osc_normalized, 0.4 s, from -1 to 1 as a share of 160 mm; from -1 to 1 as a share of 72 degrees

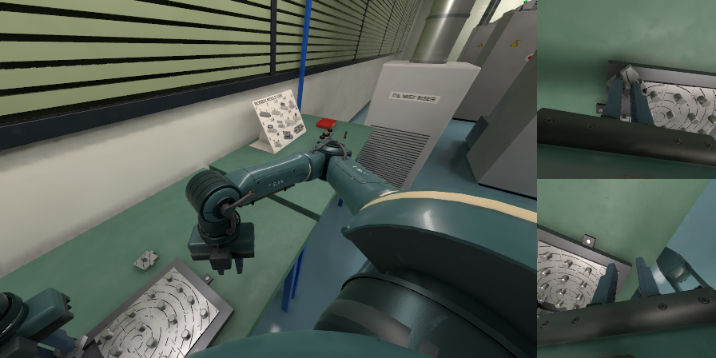R 302 -121 111, 1 0 -100, -60 -80 0, 28. L 392 180 65, 0 0 -100, 16 -99 0, 13. Base. Camera 96 -56 496, 62 -52 -59, -64 -77 0

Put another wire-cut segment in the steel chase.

[0.000, 0.000, 0.000, 0.000, 0.000, 0.000, 0.48, -0.311, -0.136, -0.006, -0.004, -0.003, -0.479, 1.00, 0.000, 0.000, 0.000]
